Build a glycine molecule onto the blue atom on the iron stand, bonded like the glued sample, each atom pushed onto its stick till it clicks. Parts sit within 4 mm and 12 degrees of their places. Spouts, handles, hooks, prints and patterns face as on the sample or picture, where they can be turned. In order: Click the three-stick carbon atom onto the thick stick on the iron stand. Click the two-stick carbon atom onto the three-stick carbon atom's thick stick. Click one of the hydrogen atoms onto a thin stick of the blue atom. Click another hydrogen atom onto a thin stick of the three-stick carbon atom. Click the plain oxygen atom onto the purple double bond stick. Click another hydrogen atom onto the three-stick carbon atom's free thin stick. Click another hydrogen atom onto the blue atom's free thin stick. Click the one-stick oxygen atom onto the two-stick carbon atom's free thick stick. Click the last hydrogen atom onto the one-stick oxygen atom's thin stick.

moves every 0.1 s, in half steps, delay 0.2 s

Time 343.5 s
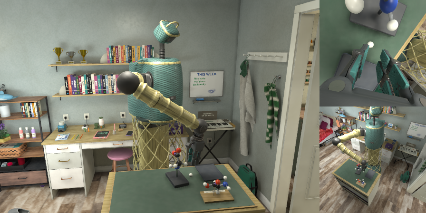C514 R548662553490599508460489591029e459537521

R479540494496472482500
R483532493497476486500
R487522494497484491500
R491514497498490494500
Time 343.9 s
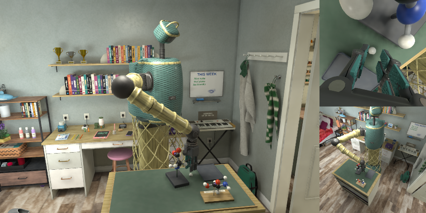C514 R544671551502600504441498581029e452542521

R496506499
R500502500
hold
hold
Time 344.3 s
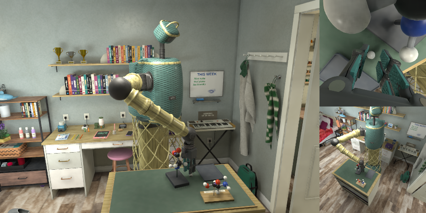C514 R543673551504600503437500578029e450543521

R499508498
R499518496
R499530496500498500500
R499534496
R497528499
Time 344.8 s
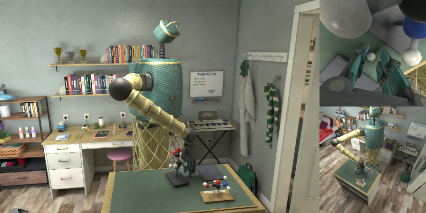C514 R543676550504600503437500578029e451545520

R497518499
R500508500
hold
hold
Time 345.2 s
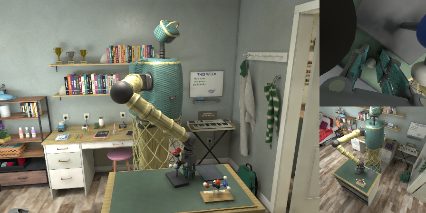C514 R543681550504600503437500577029e452548520

R500500500500500500471
hold
hold
hold
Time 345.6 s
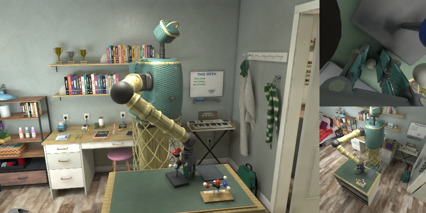C514 R543681550504600503437500577025e452548520

hold
hold
R501490502499504503500
R501476502500508506500e504486501
